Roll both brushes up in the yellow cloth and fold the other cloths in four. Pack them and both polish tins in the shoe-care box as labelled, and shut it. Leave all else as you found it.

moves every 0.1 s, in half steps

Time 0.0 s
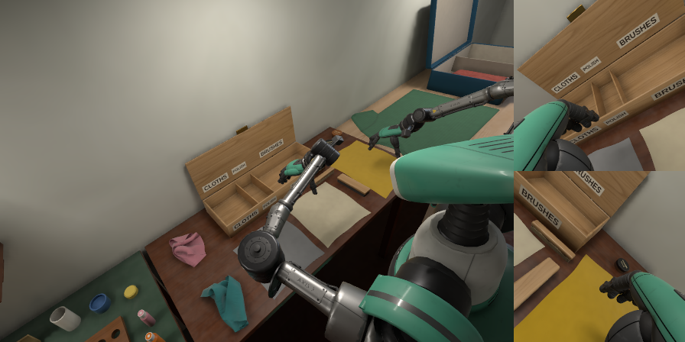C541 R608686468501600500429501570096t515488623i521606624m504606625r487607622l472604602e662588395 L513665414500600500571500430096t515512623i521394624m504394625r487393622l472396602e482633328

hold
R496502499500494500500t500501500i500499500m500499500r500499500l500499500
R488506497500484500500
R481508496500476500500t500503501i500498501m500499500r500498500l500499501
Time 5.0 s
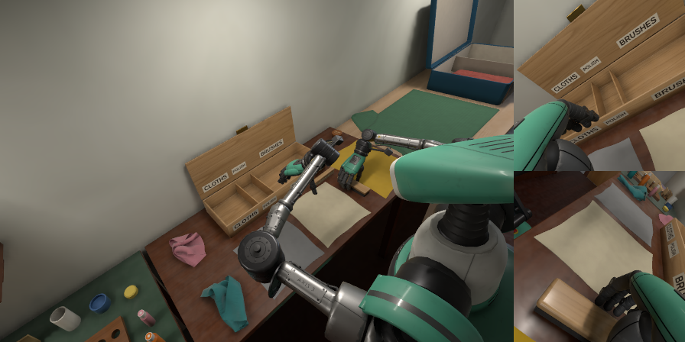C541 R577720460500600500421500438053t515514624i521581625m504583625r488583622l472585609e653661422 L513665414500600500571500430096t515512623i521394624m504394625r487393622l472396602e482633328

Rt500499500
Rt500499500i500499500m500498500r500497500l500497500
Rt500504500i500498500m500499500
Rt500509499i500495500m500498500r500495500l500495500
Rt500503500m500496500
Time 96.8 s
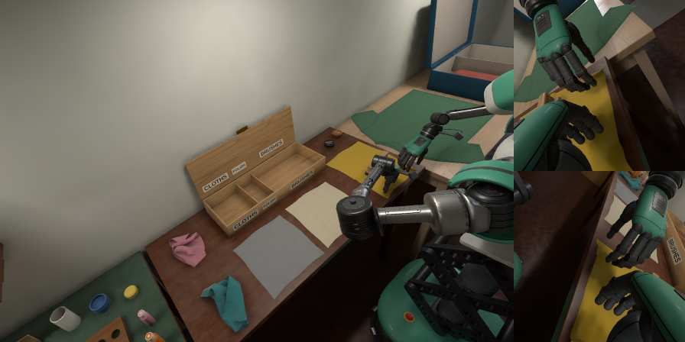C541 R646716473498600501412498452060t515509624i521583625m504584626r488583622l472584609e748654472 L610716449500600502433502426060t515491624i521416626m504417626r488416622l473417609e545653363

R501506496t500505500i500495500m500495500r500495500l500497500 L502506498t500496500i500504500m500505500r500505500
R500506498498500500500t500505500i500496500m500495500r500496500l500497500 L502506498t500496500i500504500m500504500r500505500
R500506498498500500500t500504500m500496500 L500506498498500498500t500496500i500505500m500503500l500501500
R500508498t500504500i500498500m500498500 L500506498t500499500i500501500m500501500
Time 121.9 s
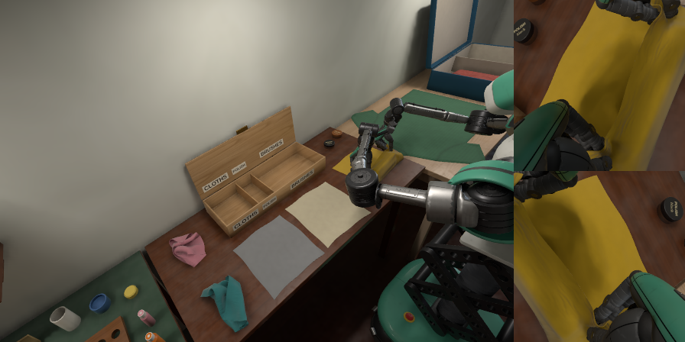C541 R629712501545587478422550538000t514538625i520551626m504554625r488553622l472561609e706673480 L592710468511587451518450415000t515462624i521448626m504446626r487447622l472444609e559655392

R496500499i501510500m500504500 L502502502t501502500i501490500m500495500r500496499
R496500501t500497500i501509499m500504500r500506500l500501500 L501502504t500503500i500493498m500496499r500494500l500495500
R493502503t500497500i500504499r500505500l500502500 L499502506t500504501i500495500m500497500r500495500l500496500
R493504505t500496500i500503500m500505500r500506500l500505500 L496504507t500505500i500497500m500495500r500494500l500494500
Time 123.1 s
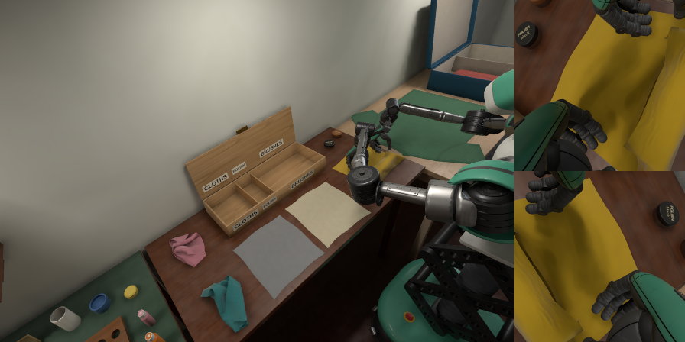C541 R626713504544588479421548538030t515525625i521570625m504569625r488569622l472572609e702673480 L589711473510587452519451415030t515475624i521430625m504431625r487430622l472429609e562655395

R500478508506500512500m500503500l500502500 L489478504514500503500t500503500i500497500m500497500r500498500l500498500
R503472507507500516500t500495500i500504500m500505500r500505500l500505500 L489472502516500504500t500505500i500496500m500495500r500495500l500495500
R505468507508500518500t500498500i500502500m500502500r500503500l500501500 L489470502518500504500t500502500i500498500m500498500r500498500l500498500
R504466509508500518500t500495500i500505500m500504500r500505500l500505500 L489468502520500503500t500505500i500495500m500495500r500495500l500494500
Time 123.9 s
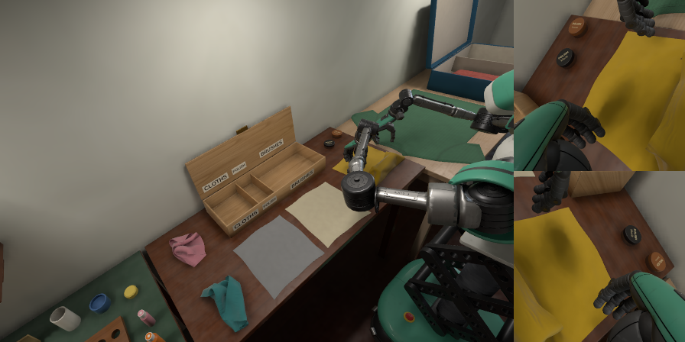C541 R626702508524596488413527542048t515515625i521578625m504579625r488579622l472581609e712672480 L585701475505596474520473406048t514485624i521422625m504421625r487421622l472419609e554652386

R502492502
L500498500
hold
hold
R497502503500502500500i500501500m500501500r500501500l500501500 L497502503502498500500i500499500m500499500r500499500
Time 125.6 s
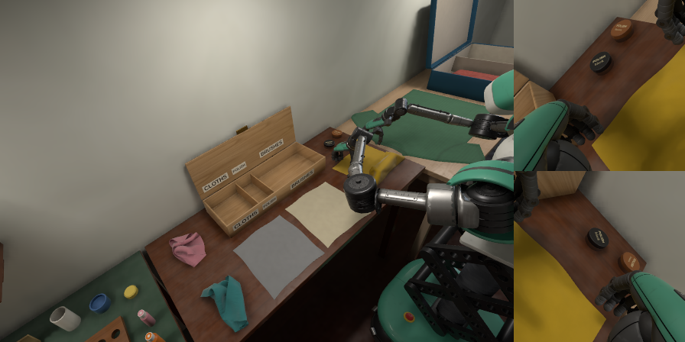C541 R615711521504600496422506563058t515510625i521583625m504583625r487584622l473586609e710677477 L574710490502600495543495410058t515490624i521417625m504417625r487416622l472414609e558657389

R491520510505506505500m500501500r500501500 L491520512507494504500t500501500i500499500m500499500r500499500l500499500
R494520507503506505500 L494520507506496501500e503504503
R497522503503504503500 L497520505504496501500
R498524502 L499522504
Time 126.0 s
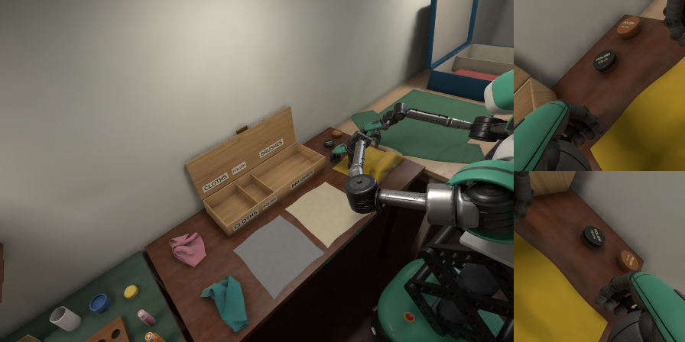C541 R614715522501600499425501566060t515509625i521584625m504584625r487585622l472587609e710679476 L573715492501600499546499411060t515490624i521416625m504416625r487415622l472413609e559659389

R498524502502500502500 L502524502
R499524504502502502500 L500522502502500502500
R500524502 L500522500
R500520500 L500520500502498500500
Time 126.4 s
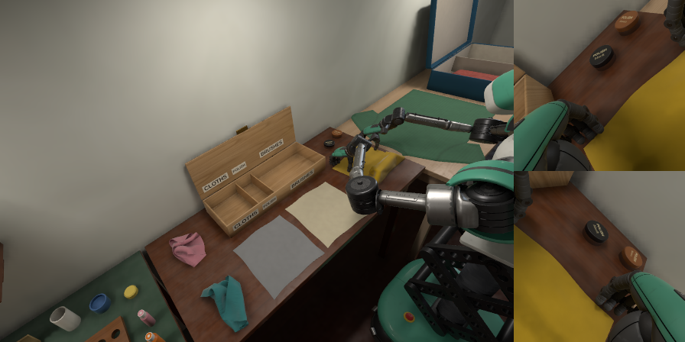C541 R614721523500600500425500566060t515509625i521584625m504584625r487585622l472587609e710681474 L573720493500600500547500412060t515490624i521416625m504416625r487415622l472413609e560661390

R498516500502500502500 L500516500502498500500
R500510502 L500510500
hold
hold
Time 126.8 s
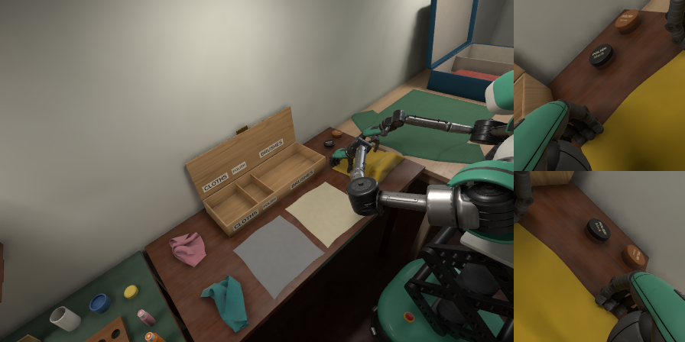C541 R613723523499600501425499566060t515509624i521584625m504584625r487585622l472587609e710681474 L573721493499600501547501412059t515491624i521416625m504416625r487415622l472413609e560662390

R500504500t500501500i500499500r500498500l500498500 L498508500500500500500t501499500i500501500m500500501r500501500l500501500
R500506500t501506500i500497500m500499500r500494500l500494500 L498506498t501498500i500502500m500501501r500502500l500503500
R500506500502500500500t501513499i500493500m500497500 Lt501493500i500503500m500501500r500506500l500507500
Rt502521498i500490500m500494500 L500506498500500500500t501487499i500506500m500503500r500506500
Ri500491499m500494499r500497500l500497500 Lt501484499i500508500m500505500r500505500l500504500
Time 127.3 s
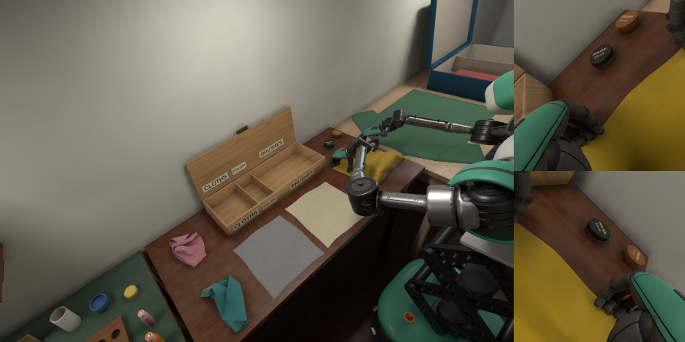C541 R613723523499600501425498566047t515518624i521578625m504582625r487579622l472581609e710681474 L573721493499600502547502412054t515487624i521419625m504418625r487420622l472419609e560662389

Rt500496500i500502500m500499500r500501500l500502500 Lt501484498i500508499m500505499r500504500l500503500
R502504500t499487501m500501500r500502500l500502500 Lt500491499m500505499r500505500l500505500
R504504499i500504501m500499501r500501500l500501500 L501506496i500504500m500505500r500506500l500505500
R505504495t499489501m500498500r500499500l500499500 Lt500502501i500501501m500502501r500503500l500502500
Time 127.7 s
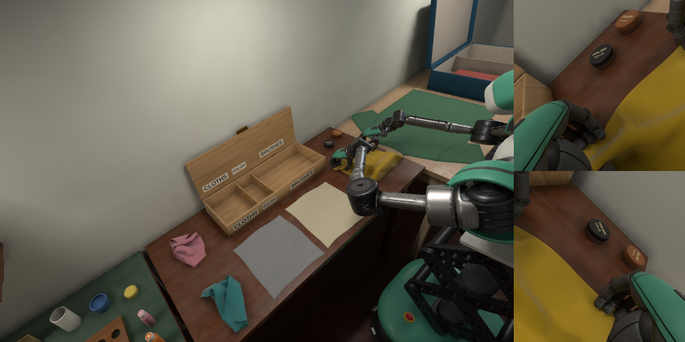C541 R613723523499600502425498566047t515517624i521579625m504580625r487580622l472582609e710681474 L573721493499600502547502412033t516473623i521427625m504424624r487426622l472424609e560662389

R505506495t499498501i500497500r500497500l500498500 L503504495t499506502i500499501m500501501r500499500l500499500
R505506495t500503501i500498500r500494500l500494500 L504506493t499508501i500498500r500497500l500497500
R505506495t501510499i500496499m500499499 L504506493t499505501i500501500m500502500r500499500l500499500
R505506495t501516498i500493499m500496500r500496500 L504506493t499506501i500501500l500501500
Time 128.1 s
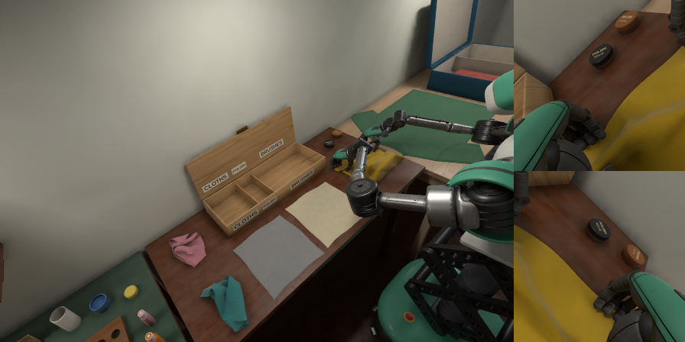C541 R614722522499600501425498566044t515518624i521576625m504577625r487575622l472577609e711681473 L573721492499600502547502412037t515477624i521426625m504425625r487425622l472423609e559662388

R505508495t501516497i500493499m500496500r500497500l500497500 L504506493t500502501i500502500m500503500r500503500l500502500
R503506495t501517497i500491499m500494500r500497500l500497500 L504508493t500498500i500502500m500501500r500506500l500506500
R503504495m500494499r500495500l500495500 L504508493t501490498i500506499m500503499
Rt501512497i500492499m500493499r500495500l500495500 L504508493t502482496i500510498m500505499r500504500l500505500
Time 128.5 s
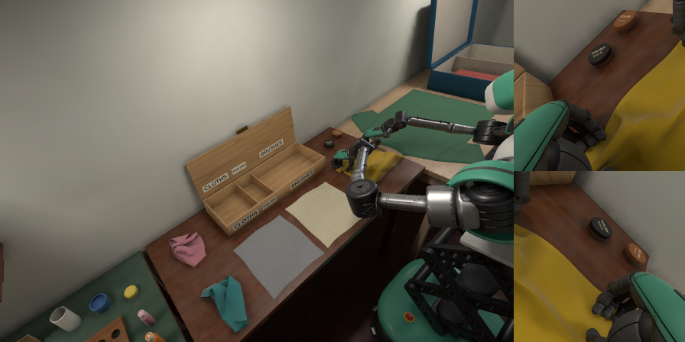C541 R615723521499600502425498566017t516536621i521567624m504571624r487571622l472573609e712682473 L574721491499600502547502412031t514474624i521429625m504427625r487430622l472428609e559662388

R505502497i500493499m500494499r500494500l500494500 L503506495t502481495i500511498m500505499r500502500
R505502497t500504499i500495499m500495500r500495500l500495500 L503506497t501486496i500508498m500505499r500503500l500503500
Rt499483505i500507502m500501502r500502500l500502500 L503504497t500494499m500504500r500504500l500504500
Ri500510503m500503502 L501504496t500503502i500500501m500502501r500504500
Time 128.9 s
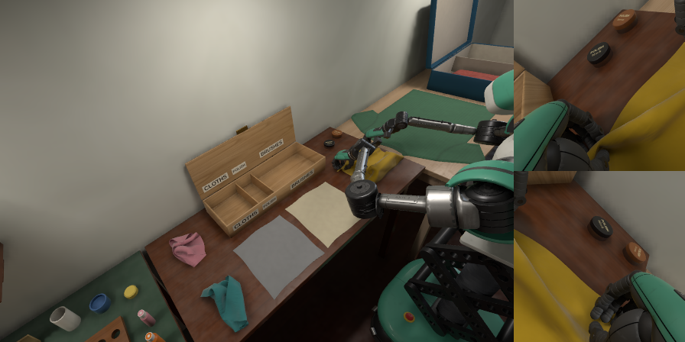C541 R616723520499600502425498566008t516540621i521562624m504565624r487565622l472567609e713682473 L575721490499600502547502412004t516456619i521439623m504434623r488434622l472432609e559663387

Rt499485504i500511503m500504502 Lt499507503i500498501r500504500l501504500
Rt499490502m500503501 Lt499508503i500498502r500503500
Rt499490501m500501500 Lt499506502m500500501r500503500l500503500
Rt499490502 Lt500505501i500498501
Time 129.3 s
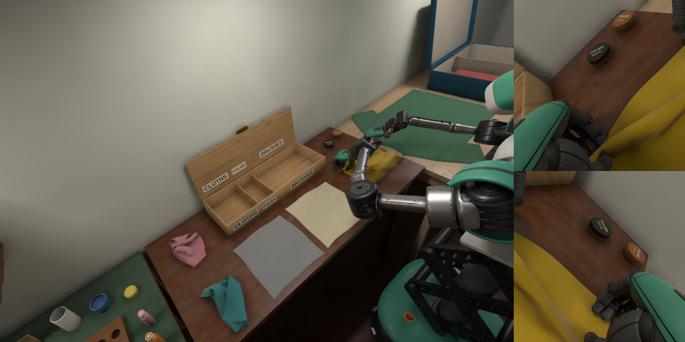C541 R616723520498600502425498566024t516530623i521570626m504569626r487569622l472571609e713682473 L575721490499600502547502412011t515463622i521439624m504435624r488438622l473436609e559663387

Rt499490502i501501500 Lt500503501r500502500l500502500
Rt499490502 Lt500503501
Ri500498499 Lt500503501
Ri500497499m500499500 Li500498501
hold
Rt499492500i500501500m500501500r500502500l501502500 Lt500504501i500498501
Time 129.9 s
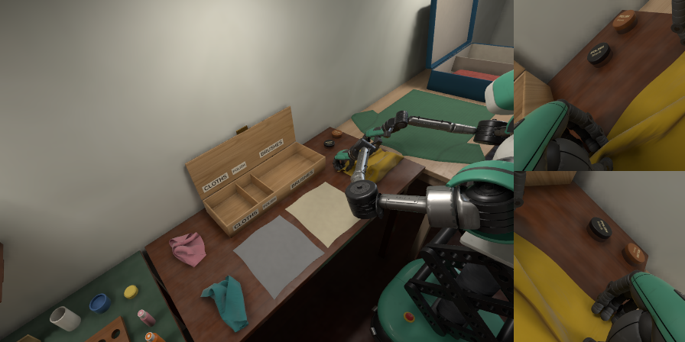C541 R616722520499600502425498566029t515525625i521569625m504569625r487569622l472571609e713682473 L575721490499600502547502412014t515465623i521438625m504435624r488440622l473438609e559663387

R500508500i500501500 L500506498t500505501i500497501m500499501r500497500l500497500
R500508502498500500500t500490500i500504500m500504500r500504500l500504500 Li500498501m500501501r500496500l500496500
R497506503t500491500l500503500 Lt500505502m500502501
R497506503t500489500i500505500m500506500r500505500l500505500 L501506496t500500501i500502500m500504500r500501500l500501500
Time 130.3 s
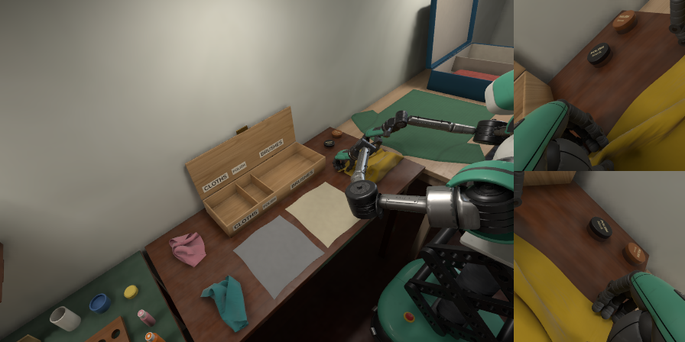C541 R615723521499600501425499567038t515519624i521572625m504572625r487573622l472575609e713682473 L575721490499600502547502412017t515468624i521437625m504436625r488437622l472434609e559663387

R497506505498500498500t500491500 L501508496t500495499i500503499m500501499r500505500l500505500
R497506505t500490500i500505500m500505500r500505500l500505500 L501508496t501487496i500508498m500503499r500506500l500506500
R495504505t500492500i500504500m500504500r500504500l500504500 Lt502480493i500511497m500505498
R495504505t500492500i500505500m500506500r500505500l500505500 L500506498
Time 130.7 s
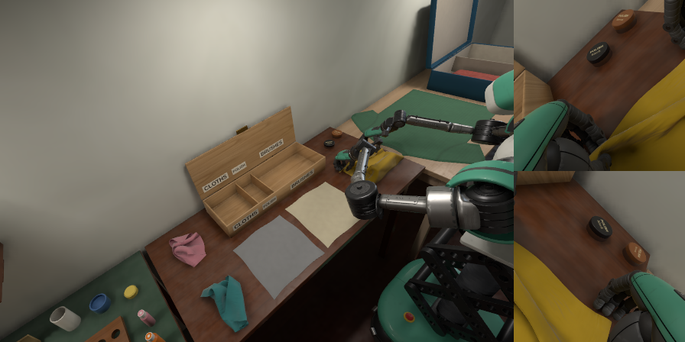C541 R615723521500600500425500567050t515511624i521577625m504576625r487577622l473579609e711681473 L575721489499600502547502412005t516460622i521442624m504439624r488441622l472439609e559663387

R495504505498500498500t500494500i500504500r500504500l500504500 Lt501490496r500501500l500501500
R497502505t500494500i500505500m500505500r500505500l500504500 Lt501489496i499507498m500502500r500502500l500502500
R497502503t500496500l500503500
R497502505t500503500i500505500m500505500r500503500l500503500 Li499508497m500502500r500502500l500502500
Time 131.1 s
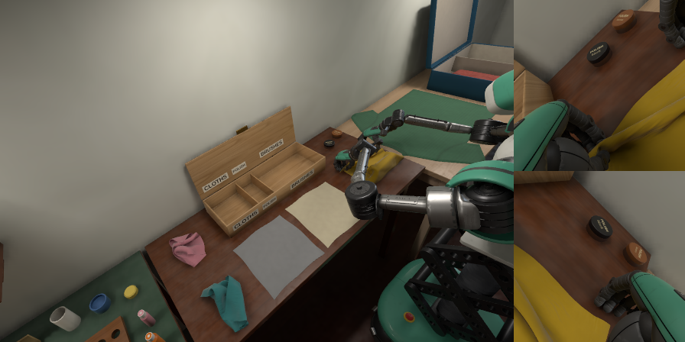C541 R614723522501600499425501567063t515503624i521582625m504582625r487583622l472585609e709681474 L575721489499600502547502412000t516456621i521443624m504443623r488444622l472442609e559663387

Rt500505500i499504500m500505500 Lt501489495i500509497r500502500l500502500
Rt500506500i499504500 L500504498
Li500510497m500502499
R500504502502500502500 L500502498
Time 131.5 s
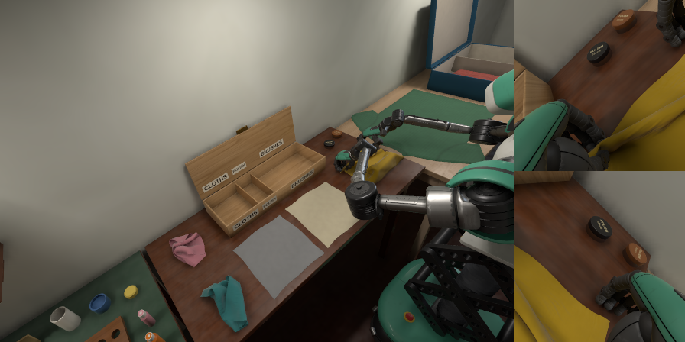C541 R614723523501600499425501567062t515508624i521585625m504586625r487585622l472587609e709681474 L575721489499600502547502412000t516455621i521443625m504444623r488446622l472444609e558663387

R500504500505500505500 L500500500t501489496
R502506500505500505500t500502500i500499500m500499500 Lm500501500r500501500l500501500
R502508500505500505500t500503500m500498500 L500498500t501488495
Ri501498500 Li499511496m500502500
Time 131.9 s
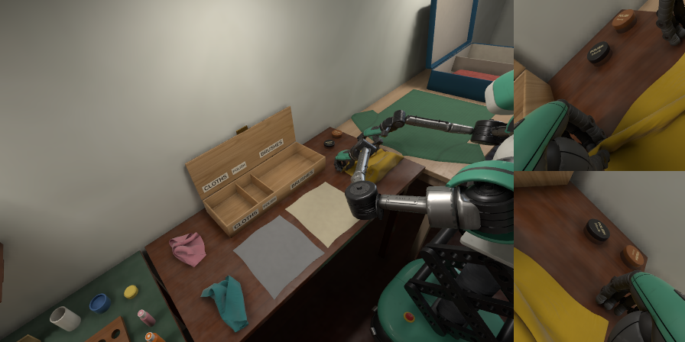C541 R614722523498600502425497567063t515507624i520586625m504586625r487585622l472587609e711682473 L575721489499600502547502412000t516455621i522443625m504444623r488446622l472444609e558663387

R500510500t500504501 Lt501488495r500501500l500501500
Rt500504501
Rt500505501 Lm500502499
Lt501487495r500501500
hold
Rt500505500
L499502504l501501500
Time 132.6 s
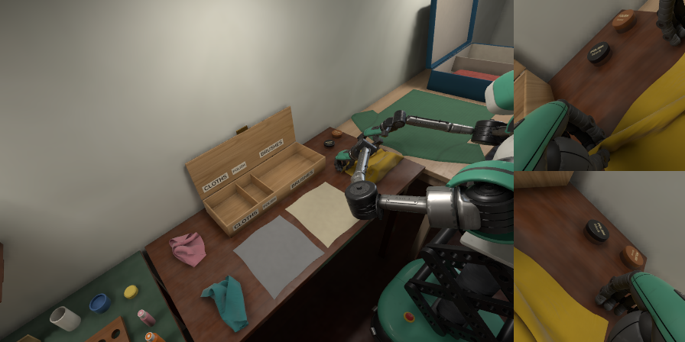C541 R614722523498600502426497567062t515508625i521584625m504585625r487585622l472587609e711682473 L575721489499600502547502412000t516455622i522442625m504445624r488448622l472445609e558663387

Rt500506500 Li498513495m500503499
hold
hold
R497510505 Lt502487494
R493510511t501506500
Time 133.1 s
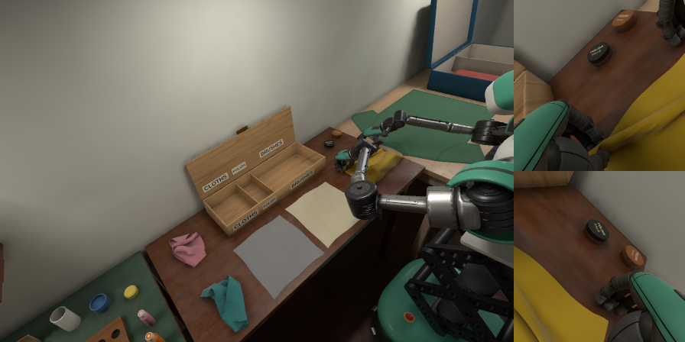C541 R614722523498600502426497567061t515508625i521584625m504585625r487585622l472587609e711682473 L575721489499600502547502412000t515455622i520442625m504445624r488448622l473446609e559663387

R488510516t501506500
R486510517
R486508517t500506500
R486508517
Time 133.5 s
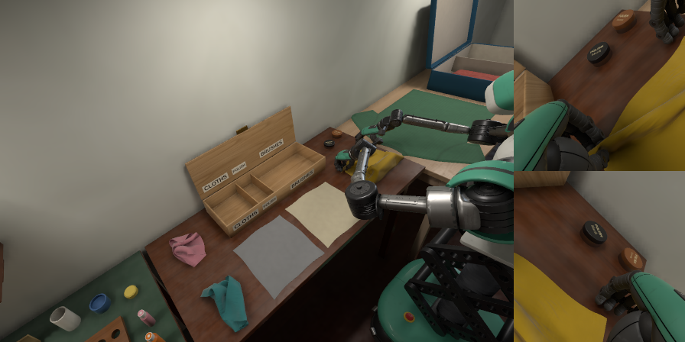C541 R611722526498600502426497567060t515510624i521584625m504585625r487585622l472587609e707681474 L575721489499600502547502412000t515455622i520442625m504445624r488448622l473446609e558663387

R488506516
R491504510
R495498505t500503500
R500492502500500500500
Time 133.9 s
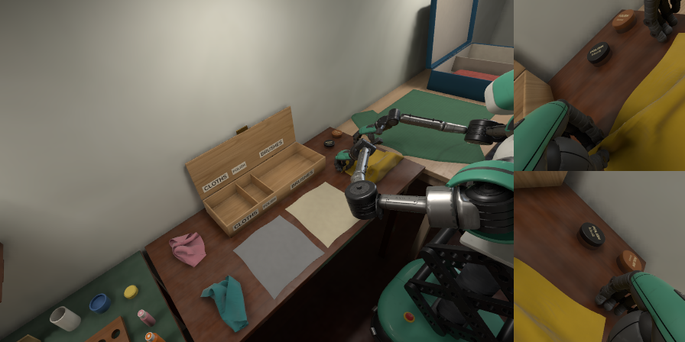C541 R609722528498600502425497567057t515513625i521584625m504585625r487585622l472587609e705681474 L575721489499600502547502412000t515455622i520442625m504445624r488448622l473446609e558663387

R500486498498500500500
R503484497t500497500
R506490491t500496500
R511496488500500498500
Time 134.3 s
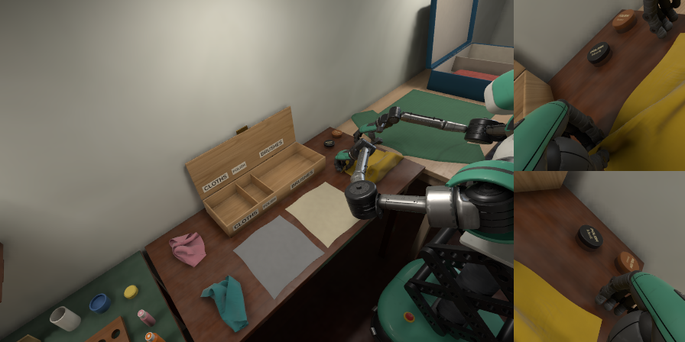C541 R610720527498600501425498567058t515512625i521584625m504585625r487585622l472587609e706680475 L575721489499600502547502412000t515455622i520442625m504445624r488448622l473446609e558663387

R514500483
R515500479e525498499
R515500479t500499500
R512500484
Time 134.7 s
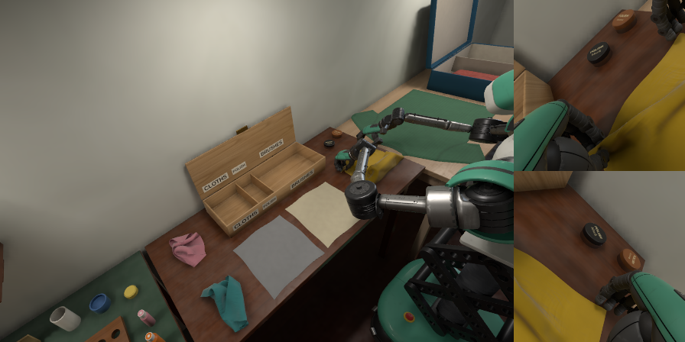C541 R613720523499600502426498567059t515510624i521584625m504585625r487585622l472587609e710680475 L575721489499600502547502412000t515455622i520442625m504445624r488448622l473446609e558663387

R508506492
R503512495
R501518496
R500518498
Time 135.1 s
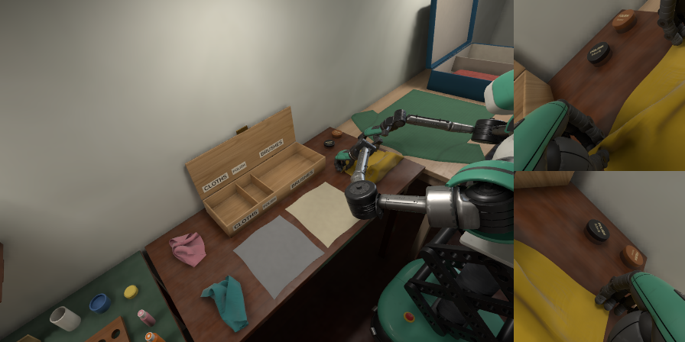C541 R614721522499600502425498567060t515509624i521584625m504585625r487585622l472587609e711681474 L575721489499600502547502412000t515455622i520442625m504445624r488448622l473446609e558663387

hold
hold
hold
Rr500498500l500498500
Rt500505500i499497500m500499500r500494500l500494500
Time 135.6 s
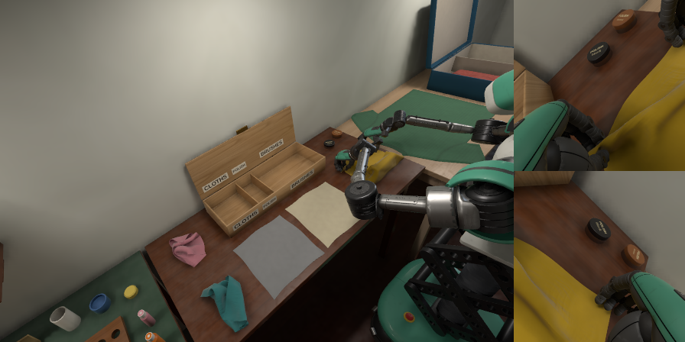C541 R614723522499600501425498567060t515509624i521584625m504585625r487585622l472587609e711681474 L575721489499600502547502412000t515455622i520442625m504445624r488448622l473446609e558663387

R502508498t500502500i500498500m500498500r500498500l500499500
R502508498502500502500t500504500i500498500m500499500r500496500l500496500
Rt501511500i500495500m500497500r500497500
Rt501515499i500493500m500496500l500496500
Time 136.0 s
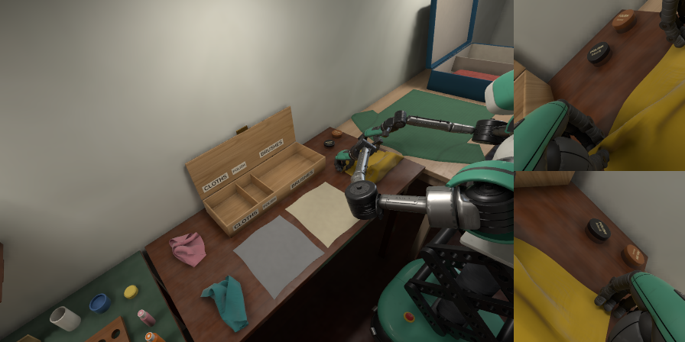C541 R614722522498600502425497567056t515511624i521581625m504583625r487580622l472581610e712681473 L575721489499600502547502412000t515455622i520442625m504445624r488448622l473446609e558663387

Rt501521497i500490499m500494499r500498500l500498500
R500510500502500502500t501517497i500491499m500494499r500496500l500496500
Rt501515497i500491499m500492499r500494500l500494500
Rt501508499i500494499m500493500r500493500l500493500
